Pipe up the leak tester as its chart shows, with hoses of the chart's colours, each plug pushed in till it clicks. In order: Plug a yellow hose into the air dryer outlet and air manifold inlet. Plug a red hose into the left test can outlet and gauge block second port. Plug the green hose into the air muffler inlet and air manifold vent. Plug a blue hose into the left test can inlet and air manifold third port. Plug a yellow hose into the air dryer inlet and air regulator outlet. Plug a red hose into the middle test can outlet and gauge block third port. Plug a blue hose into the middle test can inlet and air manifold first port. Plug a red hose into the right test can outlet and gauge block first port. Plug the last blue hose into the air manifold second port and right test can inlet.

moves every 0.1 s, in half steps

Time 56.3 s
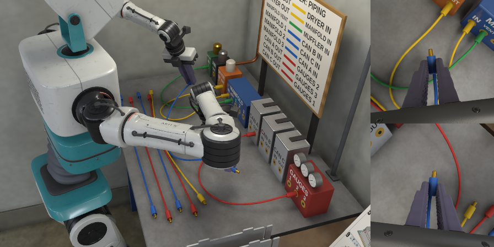C537 R538717479535592483441508419015e520641416 L509710593533592521585481451015e424637619

R545478572511466497500 L566504468492528490500
R537484574511466497500 L560506466492528490500
R531490572512466496500 L555508463493528489500
R524496573512466496500 L549510462493528489500e513516494
R518500571509466496500 L545510460492530490500e510516495
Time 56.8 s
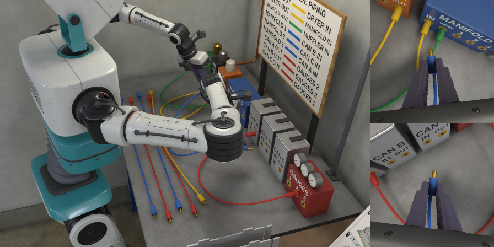C537 R548713499540592505471518406015e522641421 L525712583544590504567470432015e430642616

R512504573509466496500 L539512458492528490500e510522495
R508508572511466497500 L536514456492528490500e514524492
R503512572511466497500 L534514455492528490500
R499514572512466496500 L534514455492528490500
R497514571512466496500 L532516454492528490500
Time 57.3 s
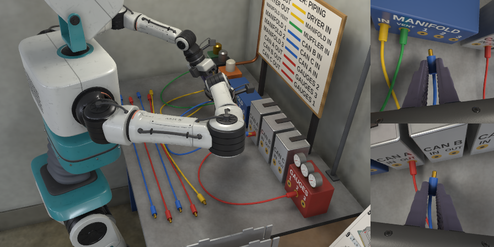C537 R550716519537589526503527404015e524643427 L535716571550585484543459419015e434649614

R499516572511468497500 L532518454493526489500
R500526574510470499500 L535526453494522491500
R502536574508476498500 L537538454496516495500
R503540558505486499500e506516544 L532538463498508496500e529522471
R503536537 L520530475
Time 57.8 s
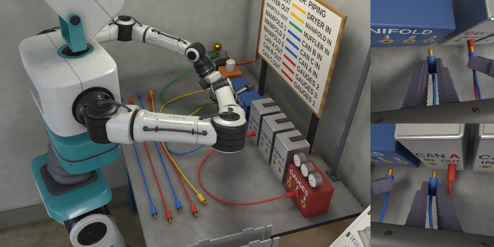C537 R550724538531586541527534410015e527648438 L545724559551581470525453415015e441658607

R503518518 L509514489
L502506497
R500500500
hold
R500502500
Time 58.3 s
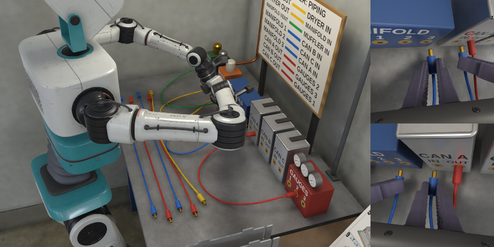C537 R551726541531586542527534410015e527650440 L546726557552580471525453415015e442659605

R503512502501502498500 L505510503499502502500
R509522505 L513518506
R516516505 L517514506
R520504505 L520504505
R520500505501500498500 L520500505
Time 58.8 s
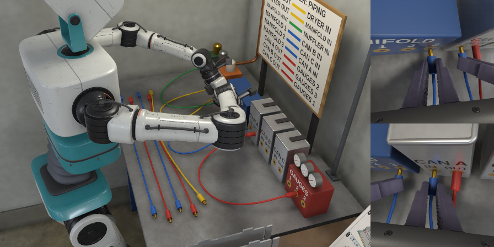C537 R554729542532585542526534410015e527651442 L550729559551581470525453415015e445661602

R517500506 L519500504
R514500504
hold
hold
R516500505 L516500505
